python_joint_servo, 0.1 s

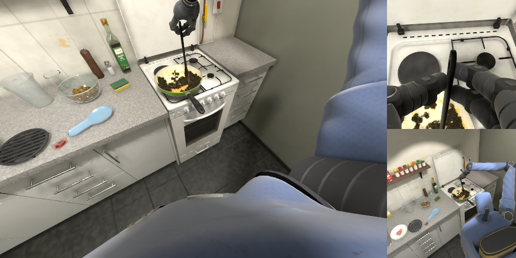R joints 121 41 -106 107 -66 -12 -120, 911 -180 257, 66 8 -75, 10 -99 -1, 0, tips 0 -15 176, 15 7 178, -15 7 177. Torso joints 586. Base. Camera 126 -26 511, 55 -15 -82, -27 -96 0
arm.servo_j([2.119, 0.707, -1.852, 1.869, -1.158, -0.214, -2.093])
arm.gripper.move(0.000)
arm.move_thumb(0.000, -0.015, 0.176)
arm.move_index(0.015, 0.007, 0.178)
arm.move_middle(-0.015, 0.007, 0.177)
torso.move(0.586)
base.move(0.000, 0.000, 0.000)

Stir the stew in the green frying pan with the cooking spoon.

arm.servo_j([2.098, 0.658, -1.854, 1.791, -1.136, -0.218, -2.125])
arm.move_thumb(0.000, 0.007, 0.166)
arm.move_index(0.015, -0.017, 0.165)
arm.move_middle(-0.015, -0.006, 0.171)
